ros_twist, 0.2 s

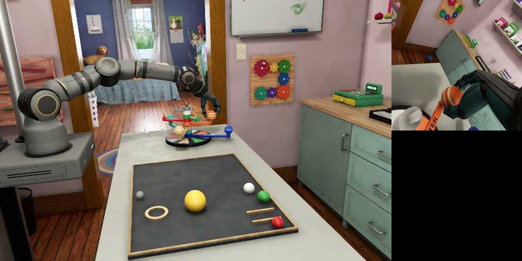R 670 260 95, 6 0 -100, 91 40 5, 39, tips 12 14 104, 18 65 105, 4 66 105. Base. Camera 403 -1028 421, 14 95 -29, 99 -17 -5

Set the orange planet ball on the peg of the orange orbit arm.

twist: {linear: {x: 0.003, y: -0.001, z: 0.033}, angular: {x: 0.00, y: 0.00, z: 0.00}}
gripper: {position: 0.025}
thumb: {thumb_x: 0.000, thumb_y: 0.000, thumb_z: 0.000}
index: {index_x: 0.000, index_y: 0.000, index_z: 0.000}
middle: {middle_x: 0.000, middle_y: 0.000, middle_z: 0.000}
cmd_vel: {linear: {x: 0.000, y: 0.000}, angular: {z: 0.00}}
